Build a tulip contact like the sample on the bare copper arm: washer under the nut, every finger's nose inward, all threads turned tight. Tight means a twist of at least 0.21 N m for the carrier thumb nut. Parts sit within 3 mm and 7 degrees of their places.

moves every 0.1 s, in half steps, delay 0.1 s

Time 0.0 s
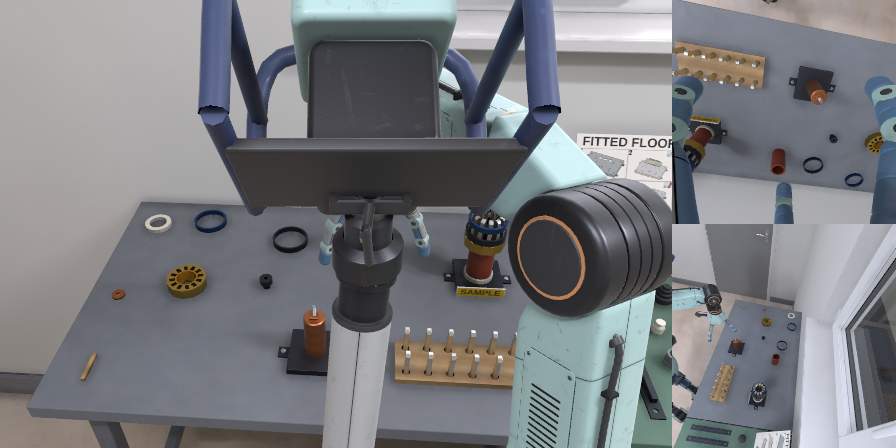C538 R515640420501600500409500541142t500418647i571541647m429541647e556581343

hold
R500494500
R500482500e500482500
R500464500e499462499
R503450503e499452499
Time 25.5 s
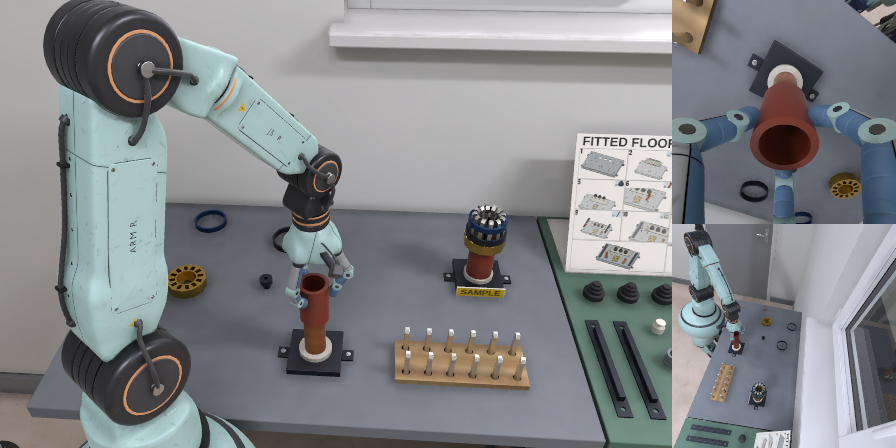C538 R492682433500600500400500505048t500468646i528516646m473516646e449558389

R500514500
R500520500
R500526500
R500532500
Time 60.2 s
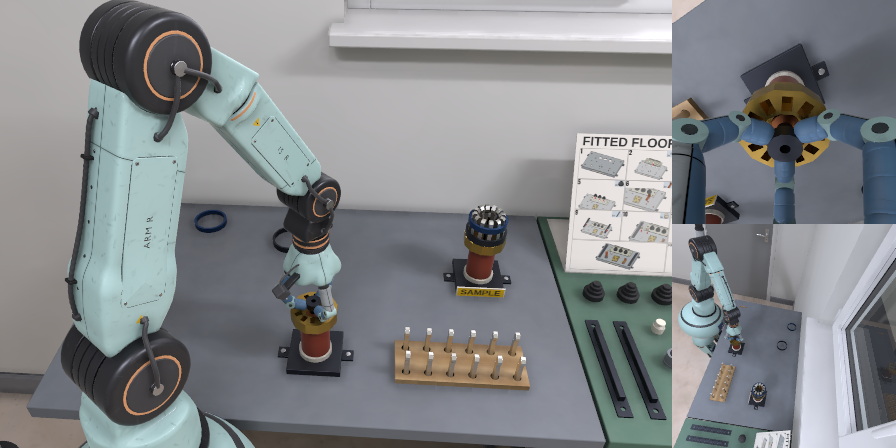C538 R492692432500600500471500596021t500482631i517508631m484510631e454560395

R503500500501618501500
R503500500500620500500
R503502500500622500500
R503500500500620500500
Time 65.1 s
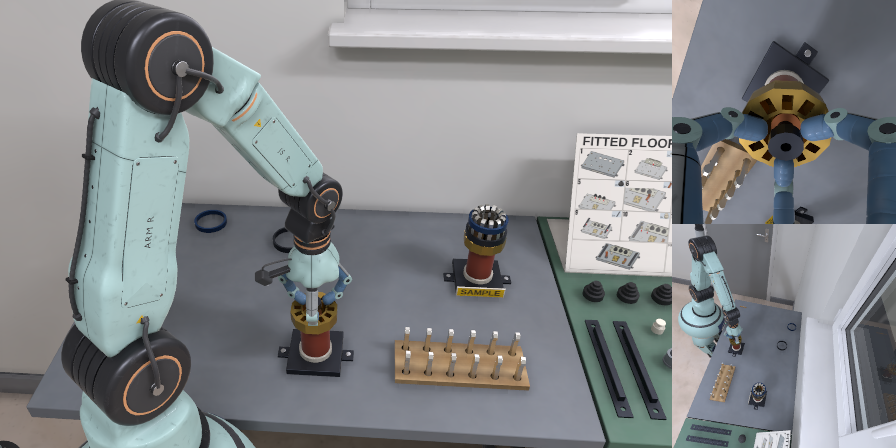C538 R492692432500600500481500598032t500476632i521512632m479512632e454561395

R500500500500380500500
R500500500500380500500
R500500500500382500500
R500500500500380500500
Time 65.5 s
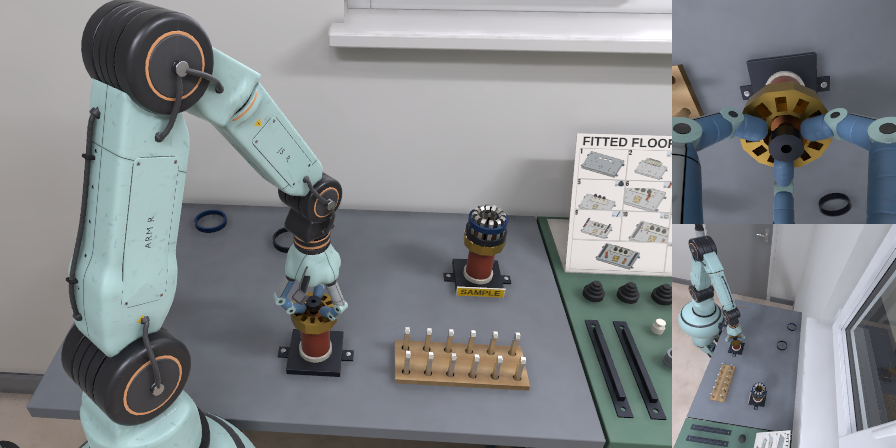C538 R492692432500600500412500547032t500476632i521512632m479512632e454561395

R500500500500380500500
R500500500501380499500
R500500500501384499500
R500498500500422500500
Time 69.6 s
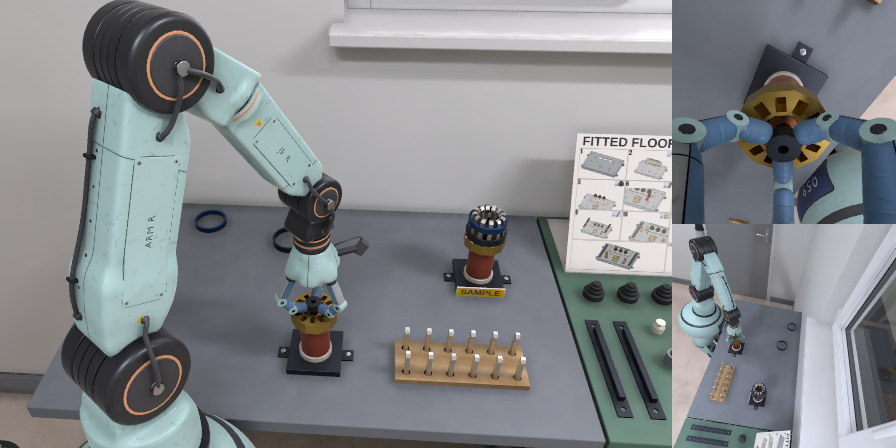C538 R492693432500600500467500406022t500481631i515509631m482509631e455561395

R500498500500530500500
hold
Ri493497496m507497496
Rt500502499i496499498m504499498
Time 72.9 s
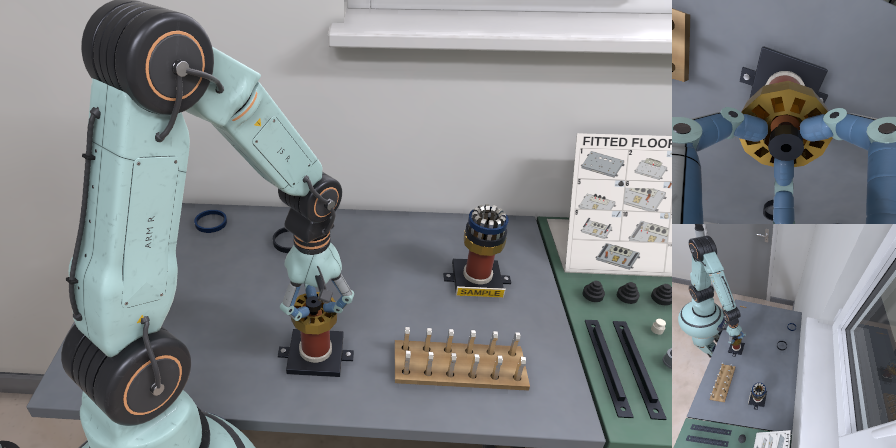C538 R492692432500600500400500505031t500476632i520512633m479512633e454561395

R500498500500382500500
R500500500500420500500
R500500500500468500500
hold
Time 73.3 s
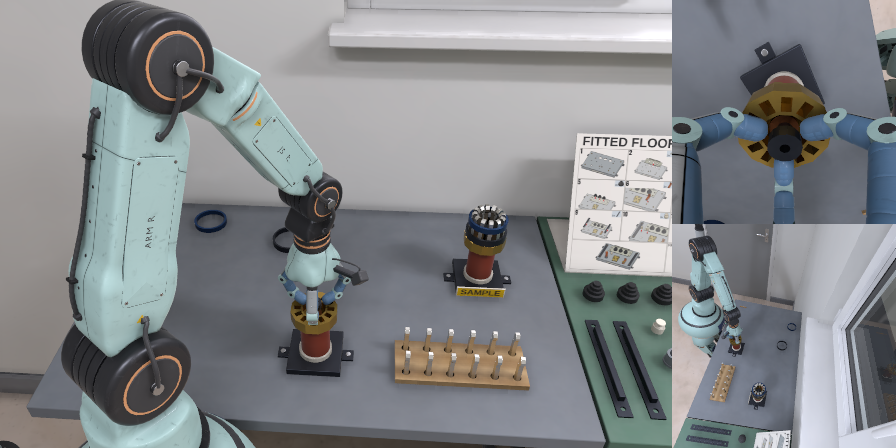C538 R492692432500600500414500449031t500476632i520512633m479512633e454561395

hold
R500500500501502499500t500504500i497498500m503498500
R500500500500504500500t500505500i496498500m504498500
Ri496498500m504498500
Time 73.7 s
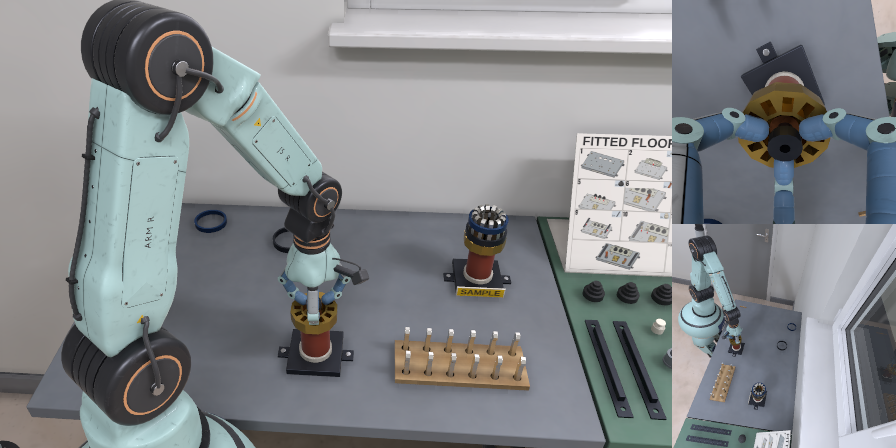C538 R492692432500600500414500449028t500479632i519511633m481511633e454561395

R500500500500510500500t500500499i498499498m502499498
R500500500500550500500t500501498i495497496m505497496
R500500500500594500500t500504497i492495494m509495494
R501500501500616500500i492496495m509494494
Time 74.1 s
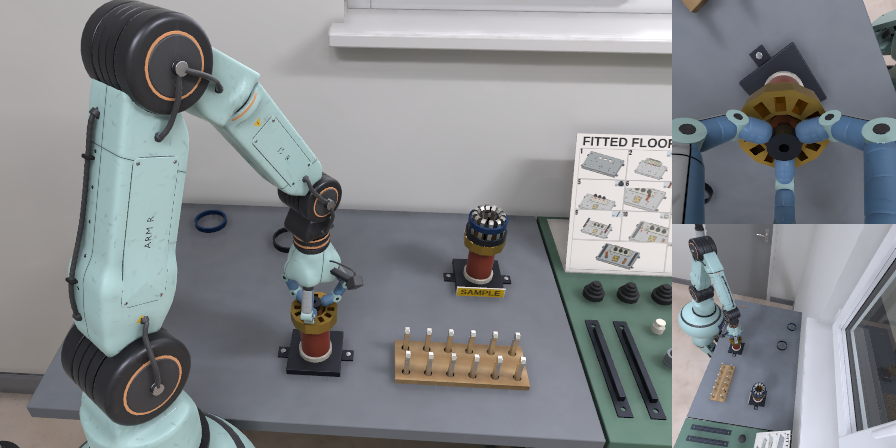C538 R492692432500600500401500483023t500481631i517509631m483511632e454561395

R503500500500620500500t500505497i492496495
R503500500500620500500m508493494
R503498500500622500500t500504498
R503498500500620500500
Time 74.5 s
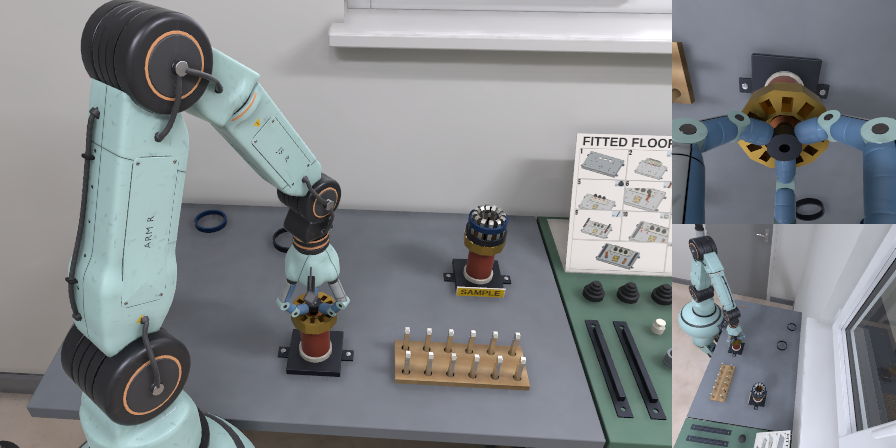C538 R492692432500600500426500567022t500481631i517509631m484511632e454561395

R503500500500618500500
R503500500500618500500
R503498500501618501500
R503498500501618501500m507493495
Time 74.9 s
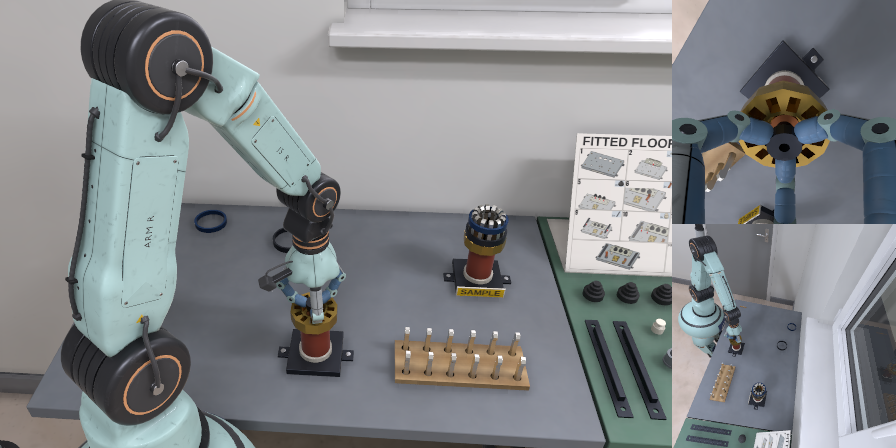C538 R492692432500600500505500600022t500481631i517508631m484511631e454561395

R503500500500620500500i491497495
R503500500500622500500
R501498499500620500500t500505497m506494495
R501498499500618500500
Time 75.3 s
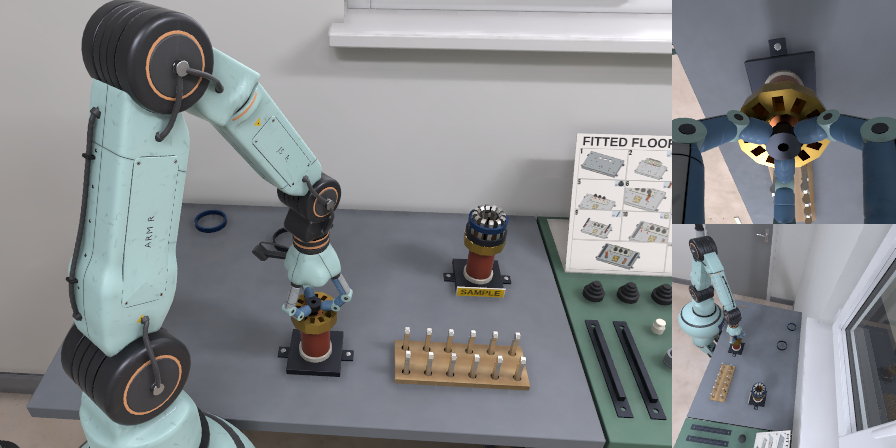C538 R492692432500600500574500567022t500481631i517508631m484510631e454561395

R501500499500618500500
R501498499501620501500
R501498499503622500500
R501500499500620500500
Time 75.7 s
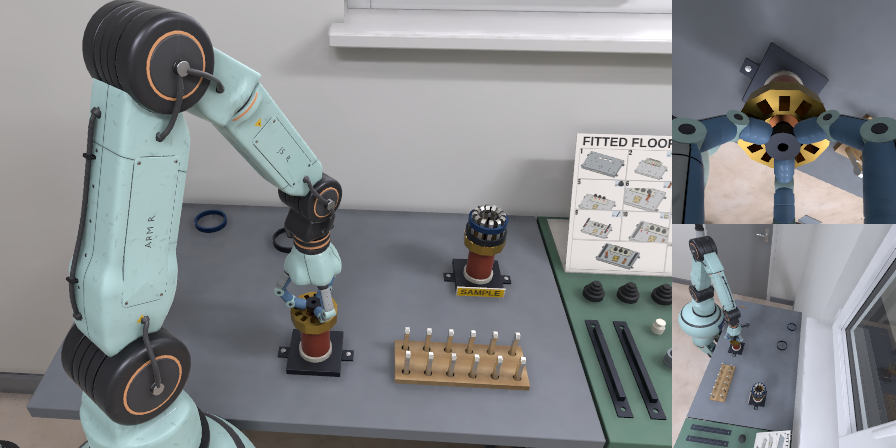C538 R492692432500600500599500485022t500481631i516508631m484510631e455561395

R500498500500620500500
R500498500500618500500
R501500499500618500500
R500498500500620500500i493497496
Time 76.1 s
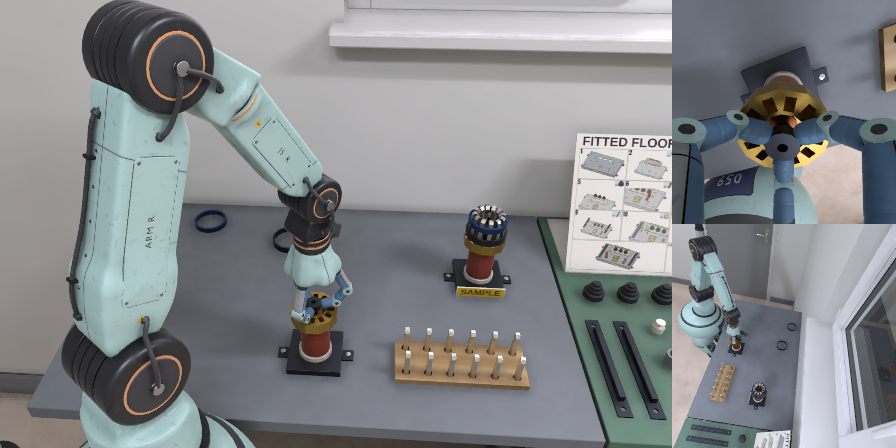C538 R492693432500600500540500408022t500481631i515509631m483509632e455561395

R501498501500620500500
R501500501500620500500
R501498501500612500500
R501498501500570500500
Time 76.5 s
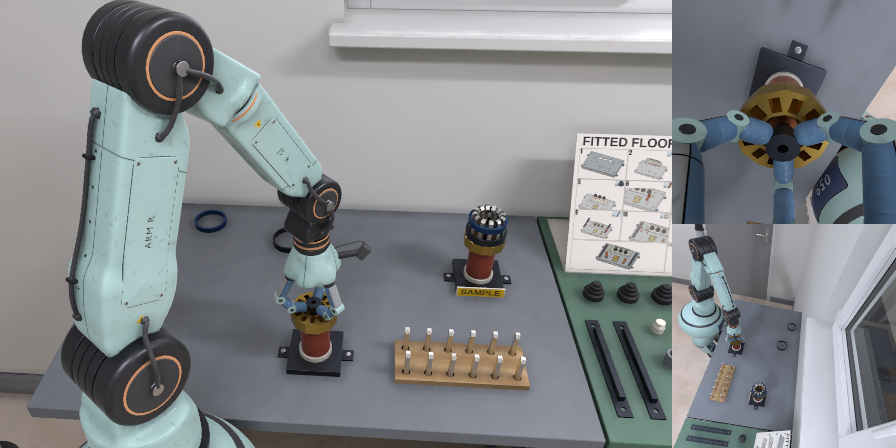C538 R492693432500600500456500410022t500481631i515509631m482510632e454561395

R501500501500526500500
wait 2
Rt500504498i495497497m506495496
R501498501500498500500t500501499i498499499m502498499
R501498501500496500500t500499500i501500500m499500500
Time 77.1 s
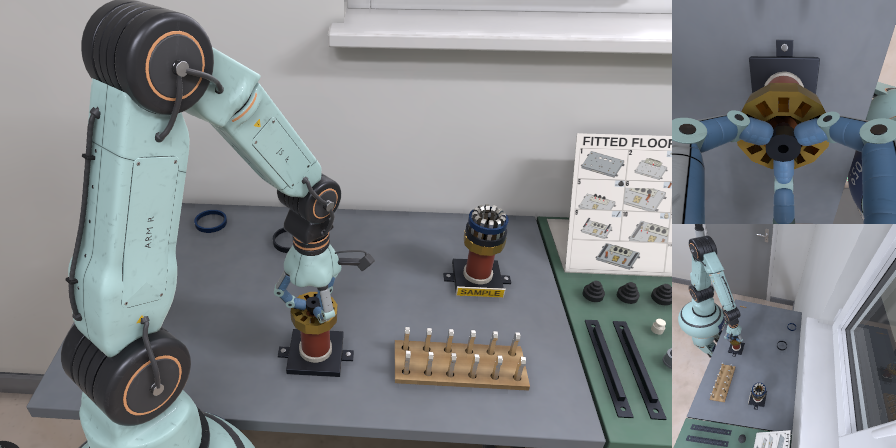C538 R492693432500600500446500416022t500481631i515509631m482510632e454561395

R501500501500488500500t500497500i503501500m498501500
R500500500500448500500i502501500
R500500500500404500500t500498500
R500500500500386500500
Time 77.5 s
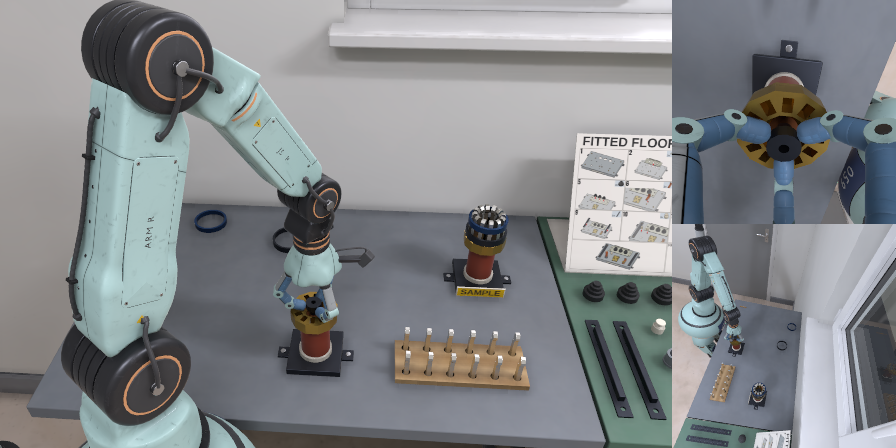C538 R492692432500600500470500405027t500478631i518511631m480511632e454561395

R500500500500380500500t500499501i502501500
R500500500500380500500t500499501
R500500500500380500500i502501501
R500500500500382500500t500499501
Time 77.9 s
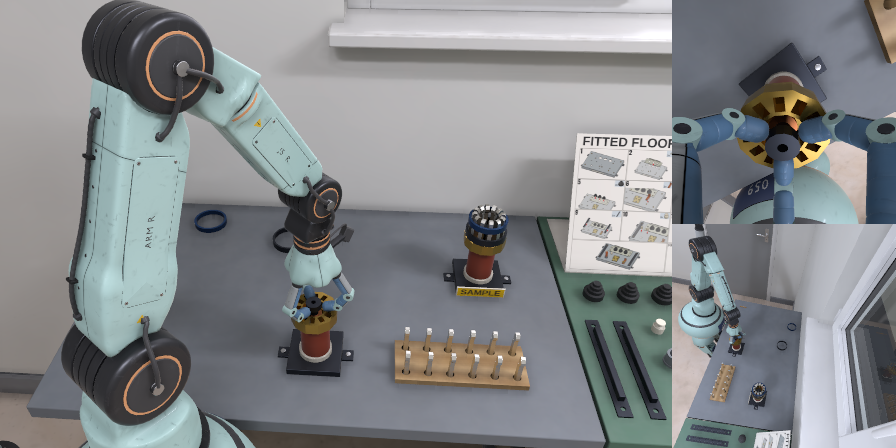C538 R492692432500600500555500416030t500477632i519512631m480511632e454561395

R500500500500380500500m499501501
R500500500500382500500
R500500500501380499500
R500498500501380499500
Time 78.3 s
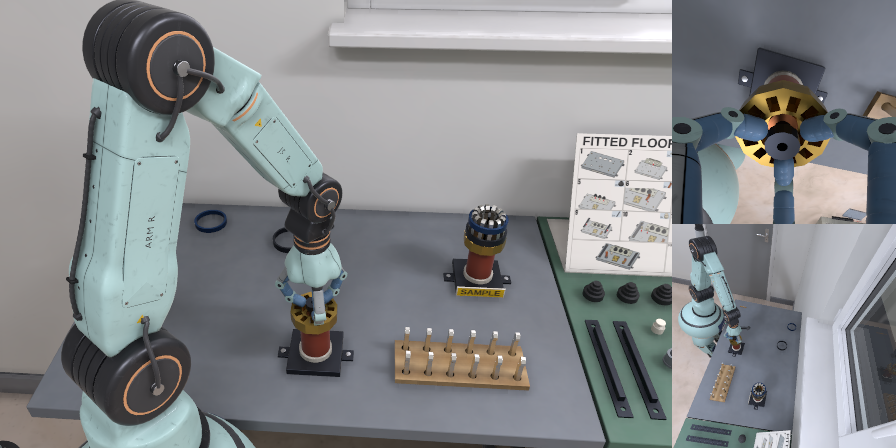C538 R492692432500600500600500490031t500476633i520512632m479512633e454561395

R500498500500380500500i501500500
R500500500499380499500
R500500500500380500500
R500500500500380500500
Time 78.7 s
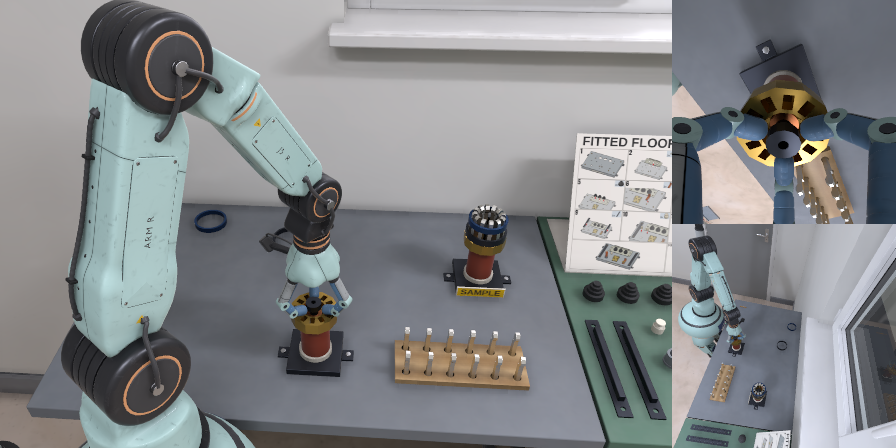C538 R492692432500600500578500563032t500476633i521512632m479512633e454561395

R500500500500382500500
R500500500500382500500
R500500500500380500500
R500500500499380499500
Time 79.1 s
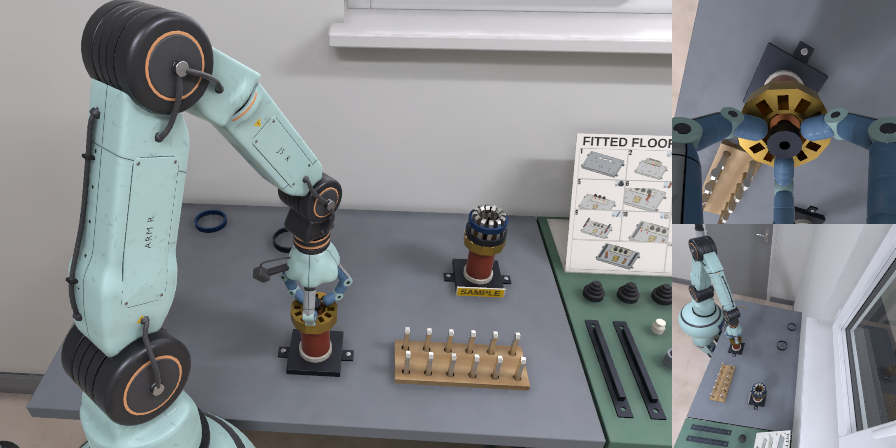C538 R492692432500600500499500600032t500476633i521512632m479512633e454561395

R500500500499382499500
R500500500500382500500
R500500500500382500500
R500500500500380500500
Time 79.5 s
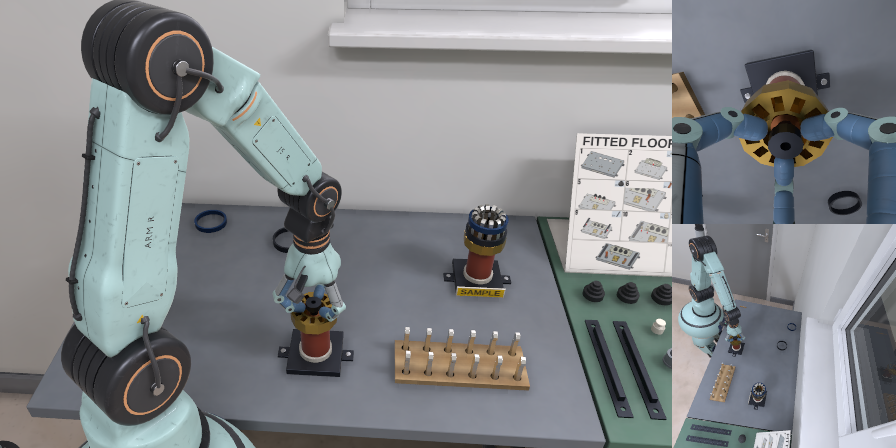C538 R492692432500600500422500562032t500476633i521512632m479512633e454561395

R500500500500380500500
R500500500500380500500
R500500500500388500500
R500500500500430500500
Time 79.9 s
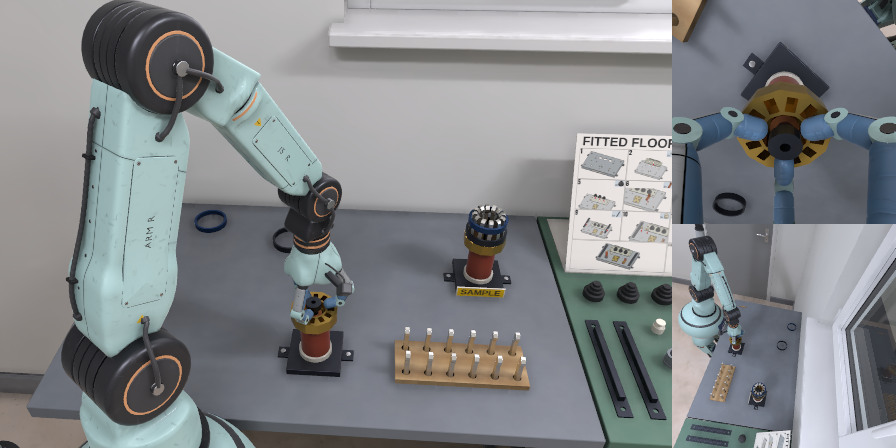C538 R492692432500600500402500478032t500476633i521512632m479512633e454561395

hold
R500498500500496500500
hold
R500500500t500505500i496498500m505497500
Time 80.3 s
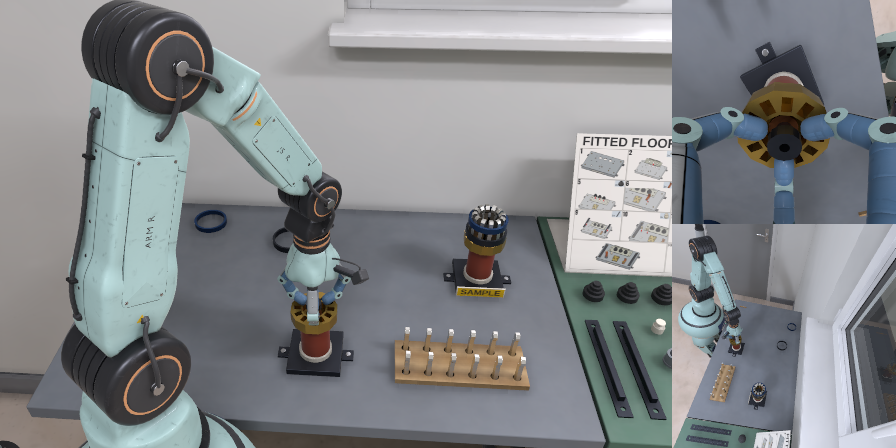C538 R492692432500600499414500449032t500476633i521512632m479512633e454561395

hold
R500500500500502500500t500504500i496498500
Rt500499499i499500499m502499498
R500500500500510500500t500501498i497498497m505497496
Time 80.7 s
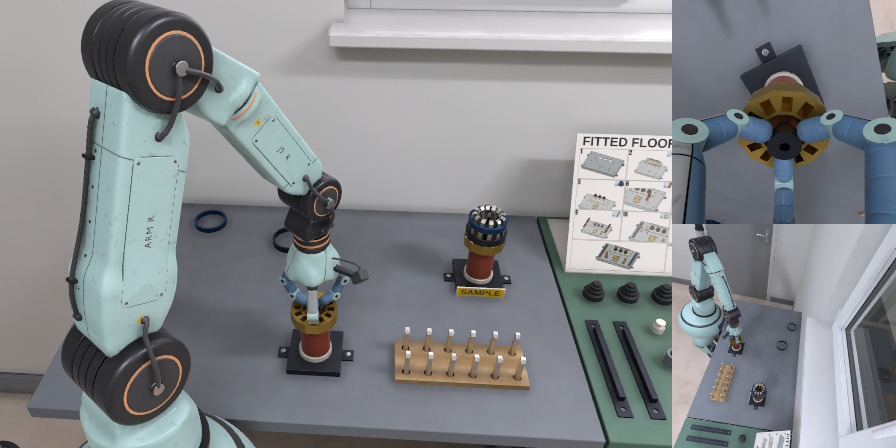C538 R492692432500600499414500449024t500480633i518510633m482510634e454561395

R500500500500552500500t500503497i494496496m507496495
R500500500500594500500t500504498m507496495
R503500500500614500500i493497496m507495495
R503500500500620500500t500504498i492498496m508494495
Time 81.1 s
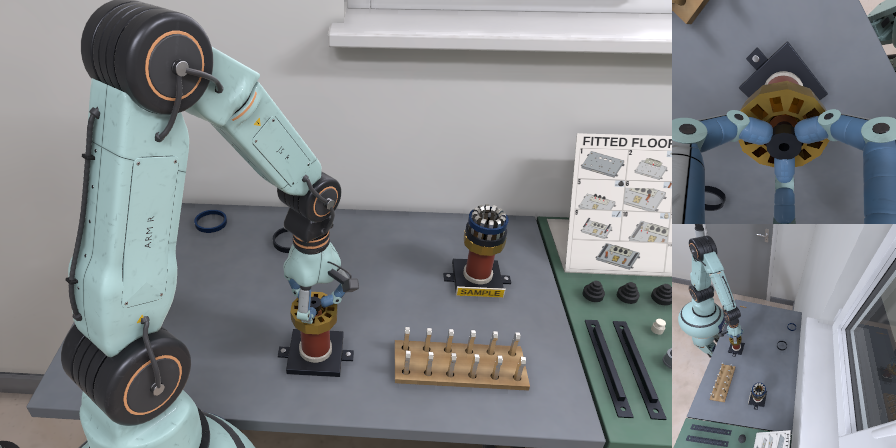C538 R492692432500600499400500495022t500481631i517509631m484510632e454561395

R501498501500618500500t500504498i491497495m509494494
R501498501500620500500m509493494
R503500500500620500500
R503500500501620499500
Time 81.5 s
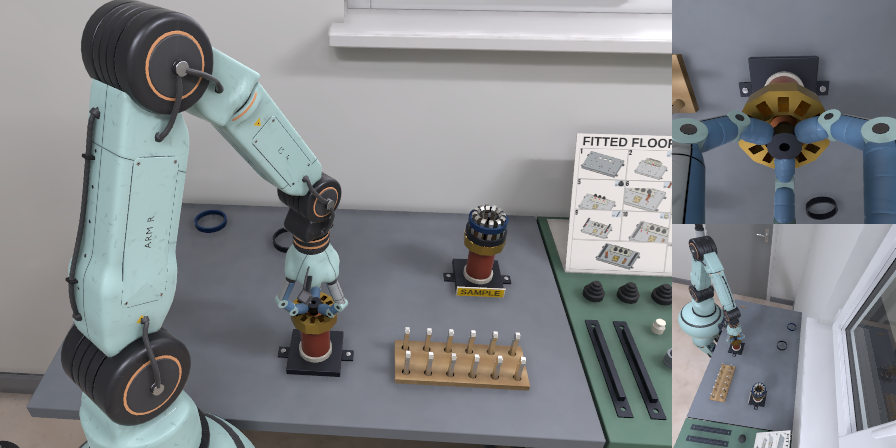C538 R492692432500600499425500566022t500482631i517509631m484510632e454561395

R503498500500618500500
R503500500500620500500
R503500500500618500500i490497494
R503500500500618500500t500505497
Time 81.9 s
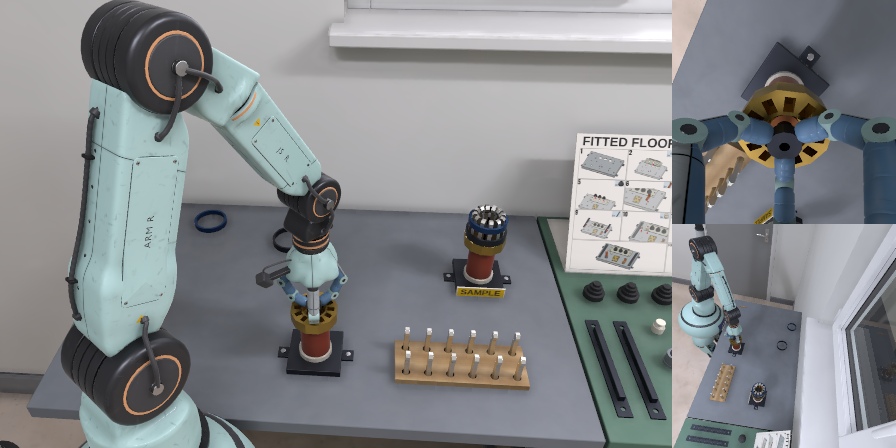C538 R492692432500600499515501599022t500481631i517509631m484510632e454561395

R503500500501620501500
R503500500501620499500
R503500500500618500500
R503500500500620500500
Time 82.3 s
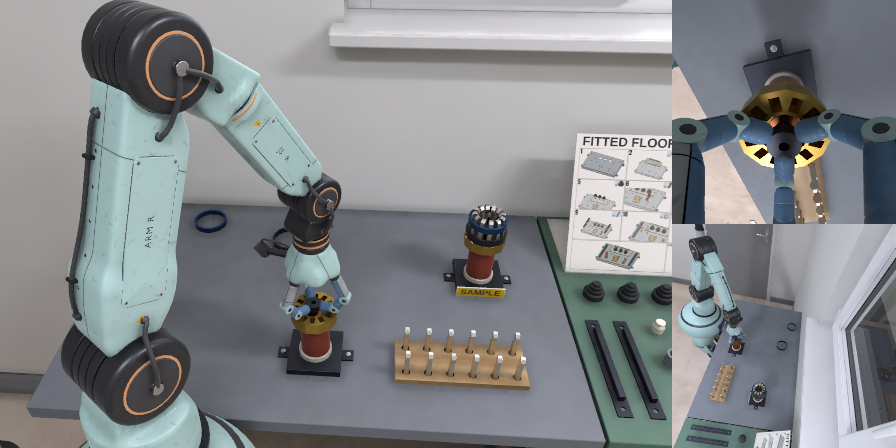C538 R492692432500600500586500550022t500481631i517508631m484509632e454561395

R504500499500620500500
R503500500500618500500
R501500499500620500500
R501498499501618499500
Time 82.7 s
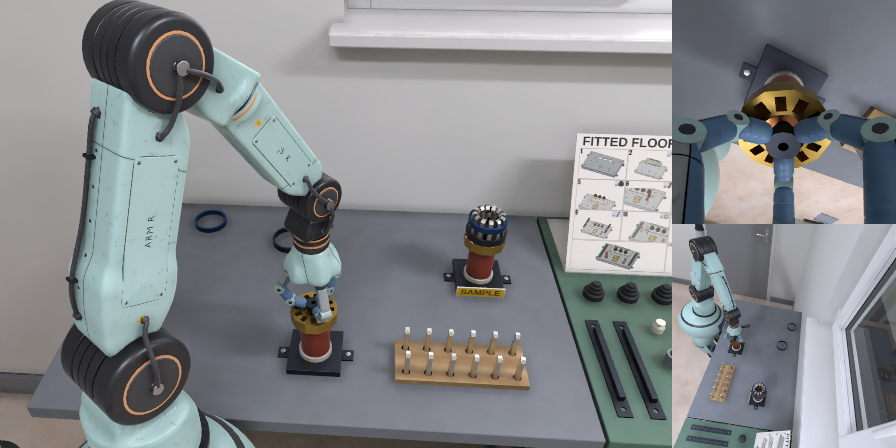C538 R492692432500600500597500474022t500481631i517508631m484509632e455561395

R501500499500618500500
R501500499500618500500
R501500499500618500500i491498495m509495494
R501500499500618500500
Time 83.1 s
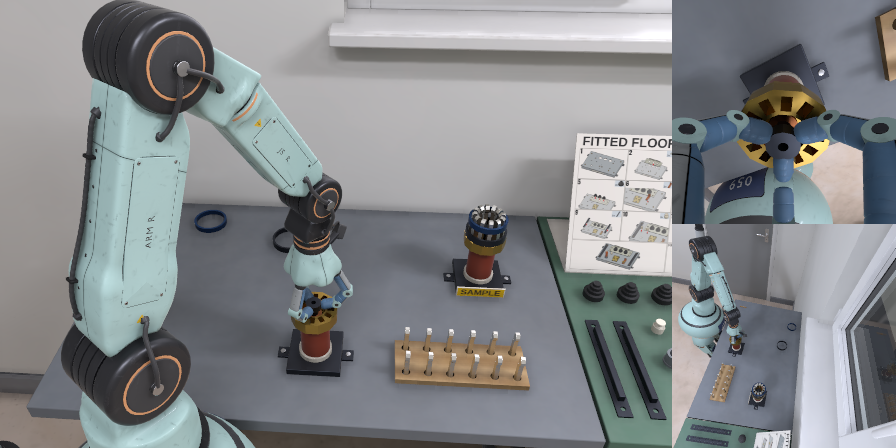C538 R492693432500600500531500405022t500481631i516509631m484509632e454561395

R501500499500620500500
R503500500500612500500
R501498501500570500500
hold
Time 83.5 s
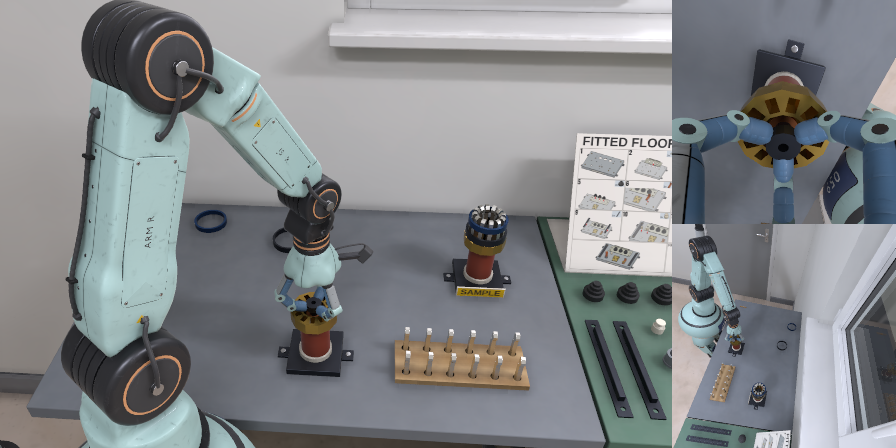C538 R492693432500600500451501413022t500481631i516510631m483509632e454561395

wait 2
Rt500502499i496498498m505497497
Rt500499500i499500500m501500500
R500500500499498501500t500498500i502501500m498501500
R500500500499490501500t500496500i503502500m498501500
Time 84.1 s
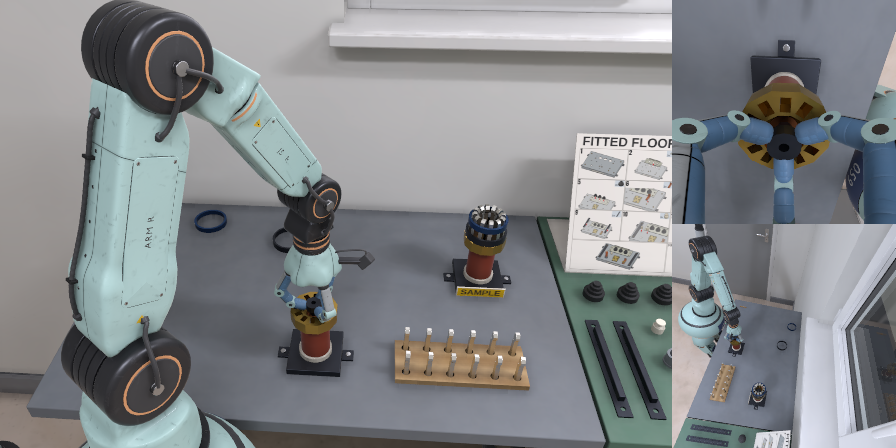C538 R492692432500600500448500415024t500481631i517510632m482510633e454561395

R500500500500452500500
R500500500501410499500i501501500m499501500
R500500500500392500500
R500500500500386500500
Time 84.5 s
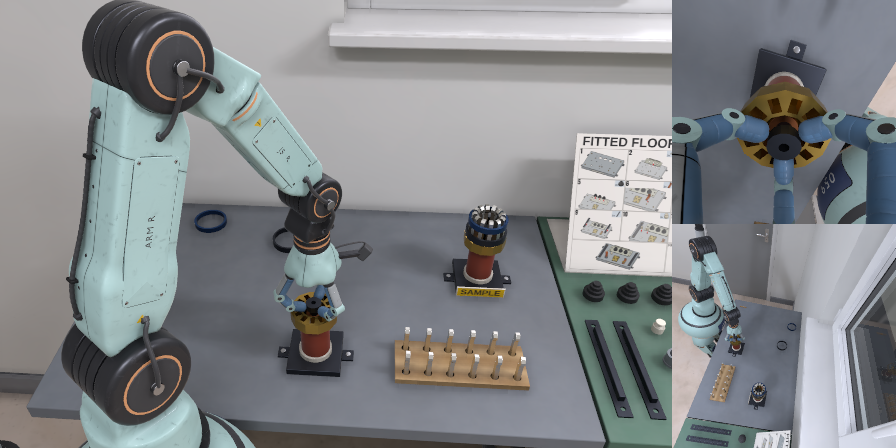C538 R492692432500600500480500402029t500477631i519511631m480511633e454561395

R500500500500386500500
R501500499500390500500t500499501i501500501m499500500
R500500500500388500500
R500500500500386500500
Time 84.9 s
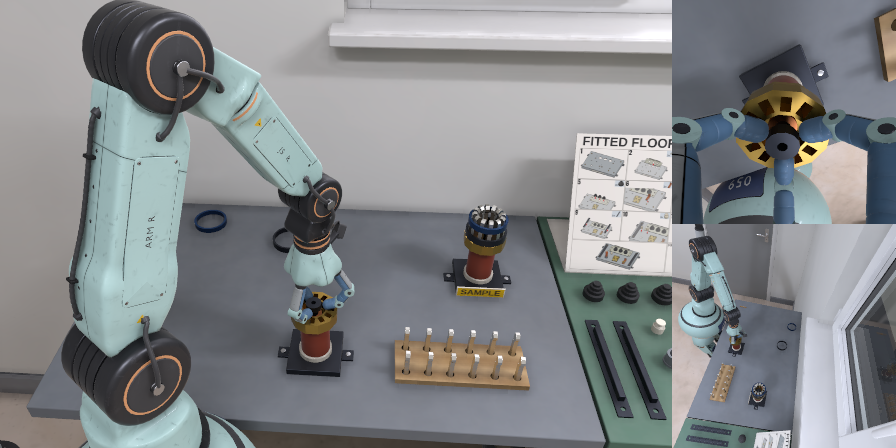C538 R492692432500600500568500426030t500477632i519512632m480512633e455561395

R500500500500388500500
R500500500500388500500i501500500
R500500500500388500500
R500498500500386500500
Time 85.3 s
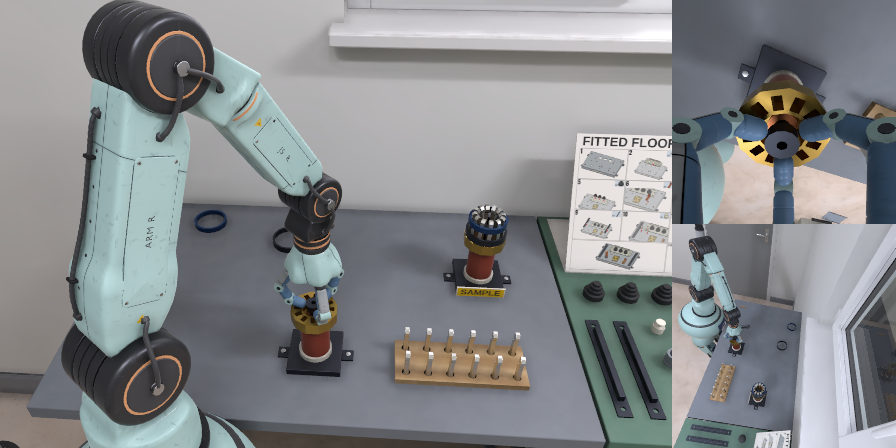C538 R492692432500600500600500491031t500476632i520511632m479512633e454561395

R500498500500388500500
R500500500500388500500
R500500500500388500500
R500500500500388500500
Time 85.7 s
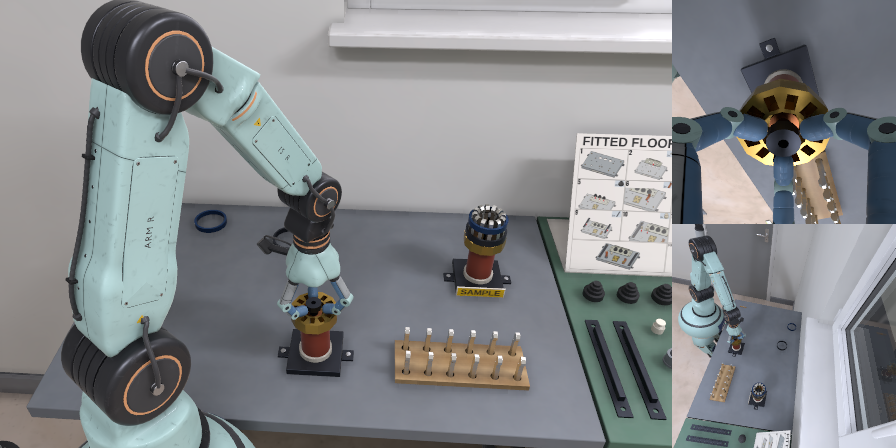C538 R492692432500600500565500576031t500476632i521511632m479512633e454561395

R500500500500388500500
R500500500500388500500
R500500500500388500500
R500500500500388500500
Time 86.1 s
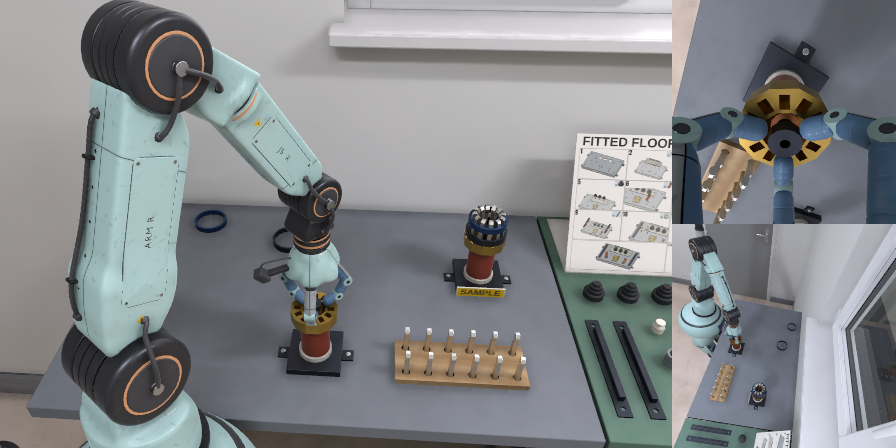C538 R492692432500600500497500600031t500476632i521511632m479512633e454561395

R500500500500388500500
R500500500500396500500
R500500500500434500500
R500500500500476500500
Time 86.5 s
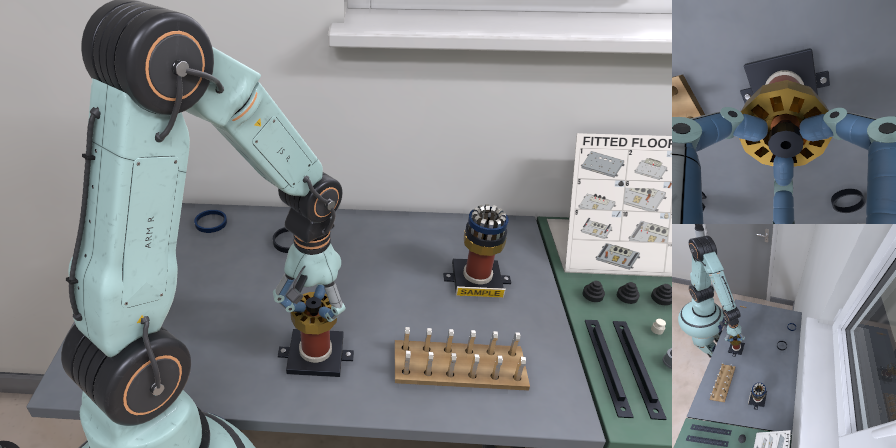C538 R492692432500600500421500561031t500476632i521511632m479512633e454561395

hold
hold
R500500500500502500500t500505500i496498500m505498500
hold
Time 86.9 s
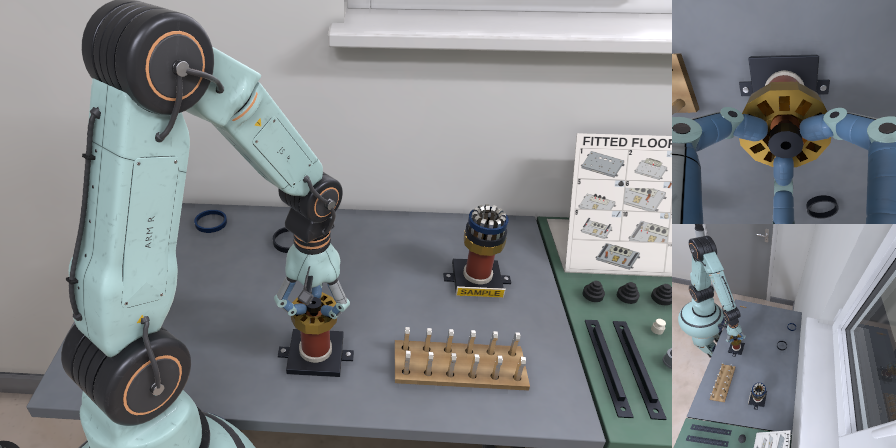C538 R492692432500600500418500558031t500476632i520511632m479511633e454561395

R500500500500504500500i496498500m505498500
Rt500503501i501501500m501500500
R500500500500502500500t500499500i499500499m501499499
R500500500500508500500t500505496i489494493m510494493
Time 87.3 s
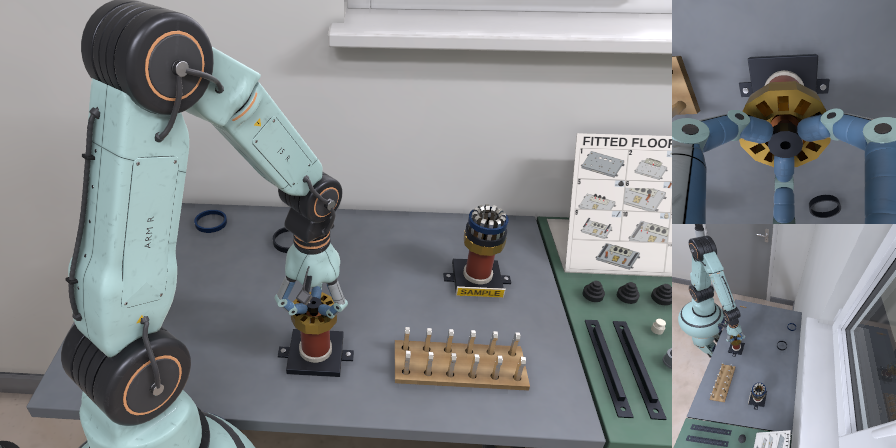C538 R492692432500600500419500559025t500481633i519511633m483510633e454561395

R500500500500542500500t500511492i481490487m518489486
R500500500500578500500m517490487
R503500500500594500500t500510494i483492489
R503500500500598500500t500511493i481491487m518489486
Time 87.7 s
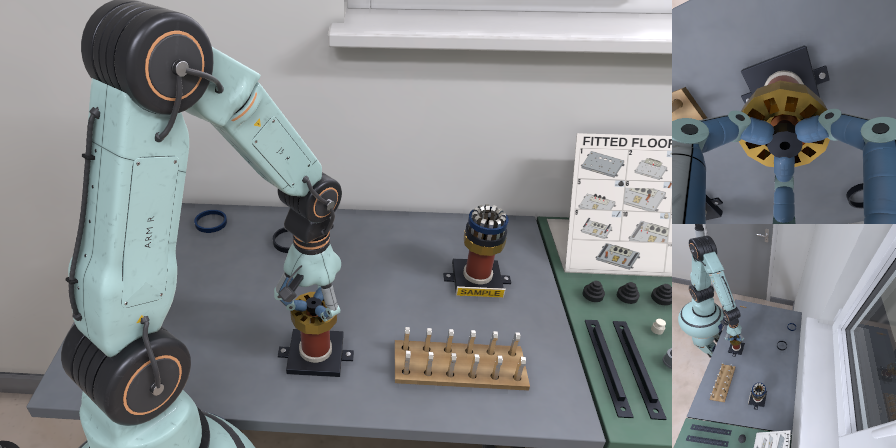C538 R492692432500600500448500586022t500482631i518509632m484510632e454561395

R501500501500598500500t500513492i479490485m520488484
R501500501500598500500t500515490i477489482m522487481
R503500500500596500500
R501500501500600500500
